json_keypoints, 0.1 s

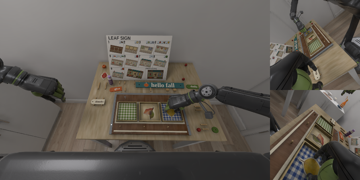R 327 -213 838, 0 2 -100, 2 100 2, 26, tips 15 19 124, 15 78 125, 6 43 73, -10 40 64, -21 39 58. L 315 352 996, 0 0 -100, 1 100 0, 19, tips 15 -23 124, 15 -70 125, 6 -44 75, -10 -40 66, -21 -39 60. Base. Head 0 56. Camera 92 1 1407, 56 0 -83, 0 -100 0
{"right": {"points": [326.7, -216.1, 957.9, 326.3, -236.2, 837.4, 327.2, -190.2, 838.5], "thumb": [15.0, 19.3, 123.8], "index": [15.1, 77.6, 125.4], "middle": [6.0, 43.0, 73.2], "ring": [-9.7, 40.1, 63.9], "little": [-21.2, 39.0, 58.5]}, "left": {"points": [315.3, 352.9, 1116.0, 315.5, 371.7, 996.0, 315.1, 333.0, 996.1], "thumb": [14.8, -23.4, 124.0], "index": [15.2, -70.2, 125.2], "middle": [6.3, -44.0, 74.7], "ring": [-9.8, -40.4, 66.4], "little": [-21.4, -39.1, 59.8]}, "base": [0.0, 0.0, 0.000], "head": [0.000, 0.976]}

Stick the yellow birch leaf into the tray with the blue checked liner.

{"right": {"points": [326.6, -217.2, 955.6, 325.7, -240.3, 835.0, 326.7, -188.1, 836.3], "thumb": [14.9, 13.0, 124.9], "index": [15.1, 77.7, 125.4], "middle": [5.8, 43.1, 73.8], "ring": [-9.7, 40.2, 65.7], "little": [-21.1, 39.3, 59.5]}, "left": {"points": [315.5, 352.5, 1116.1, 315.6, 371.9, 996.0, 315.3, 332.5, 996.1], "thumb": [14.7, -23.4, 123.9], "index": [14.3, -70.4, 125.4], "middle": [6.2, -44.0, 74.8], "ring": [-9.9, -40.4, 66.6], "little": [-21.1, -38.8, 60.3]}, "head": [0.002, 0.977]}
